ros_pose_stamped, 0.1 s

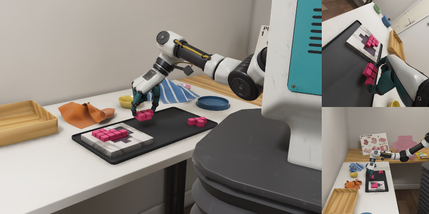R 552 -412 55, 16 -9 -98, 45 89 -1, 38, tips 15 11 124, 15 83 126, 6 45 63, -10 42 56, -22 42 51. Base. Camera -33 563 468, 45 -83 -33, -88 -48 3
pose: {position: {x: 0.5520, y: -0.4124, z: 0.0555}, orientation: {x: 0.231, y: 0.968, z: -0.026, w: 0.091}}
gripper: {position: 0.0383}
thumb: {thumb_x: 0.0146, thumb_y: 0.0107, thumb_z: 0.1243}
index: {index_x: 0.0153, index_y: 0.0830, index_z: 0.1255}
middle: {middle_x: 0.0063, middle_y: 0.0448, middle_z: 0.0629}
ring: {ring_x: -0.0101, ring_y: 0.0422, ring_z: 0.0562}
little: {little_x: -0.0219, little_y: 0.0417, little_z: 0.0511}
base: {forward: 0.0000, left: 0.0000, turn_left: 0.000}

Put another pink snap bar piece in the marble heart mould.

pose: {position: {x: 0.5522, y: -0.3904, z: 0.0725}, orientation: {x: 0.365, y: 0.926, z: -0.038, w: 0.085}}
gripper: {position: 0.0228}
thumb: {thumb_x: 0.0157, thumb_y: 0.0274, thumb_z: 0.1223}
index: {index_x: 0.0160, index_y: 0.0660, index_z: 0.1235}
middle: {middle_x: 0.0063, middle_y: 0.0450, middle_z: 0.0629}
ring: {ring_x: -0.0102, ring_y: 0.0426, ring_z: 0.0561}
little: {little_x: -0.0211, little_y: 0.0409, little_z: 0.0515}
base: {forward: 0.0000, left: 0.0001, turn_left: 0.000}
